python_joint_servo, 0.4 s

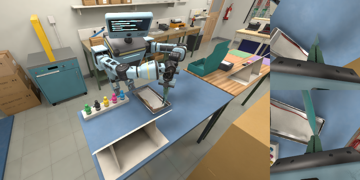R joints 117 -3 -78 54 84 -99 -68, 587 33 157, 0 3 -100, 83 55 1, 2. L joints 119 42 -83 107 -86 99 9, 484 195 157, 1 2 -100, 83 56 2, 2. Torso joints 410. Base. Camera 1052 -528 740, -66 41 -63, 54 84 -1
right.servo_j([2.045, -0.049, -1.356, 0.935, 1.473, -1.732, -1.179])
right.gripper.move(0.002)
left.servo_j([2.085, 0.740, -1.450, 1.869, -1.499, 1.726, 0.161])
left.gripper.move(0.002)
torso.move(0.410)
base.move(0.000, 0.000, 0.000)

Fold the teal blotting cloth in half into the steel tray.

right.servo_j([2.043, -0.076, -1.345, 0.904, 1.474, -1.721, -1.378])
right.gripper.move(0.003)
left.servo_j([2.092, 0.738, -1.452, 1.977, -1.483, 1.739, 0.469])
left.gripper.move(0.003)
